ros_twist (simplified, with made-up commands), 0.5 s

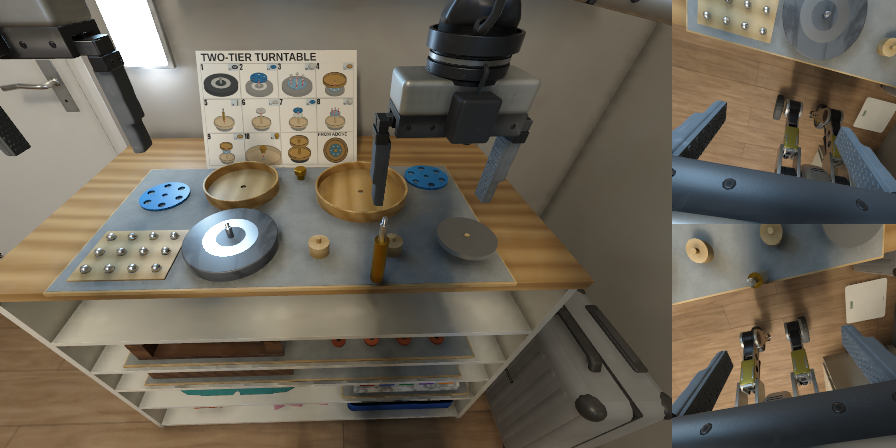R 384 -123 238, 0 0 -100, 0 -100 0, 110. L 400 237 299, 0 0 -100, 0 -100 0, 110. Base. Camera 123 -4 422, 75 -4 -66, -5 -100 0

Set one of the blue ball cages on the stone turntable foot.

right_twist: {linear: {x: 0.000, y: 0.000, z: 0.000}, angular: {x: 0.00, y: 0.00, z: 0.00}}
right_gripper: {position: 0.110}
left_twist: {linear: {x: 0.000, y: 0.000, z: 0.000}, angular: {x: 0.00, y: 0.00, z: 0.00}}
left_gripper: {position: 0.110}
cmd_vel: {linear: {x: 0.200, y: -0.002}, angular: {z: -0.049}}
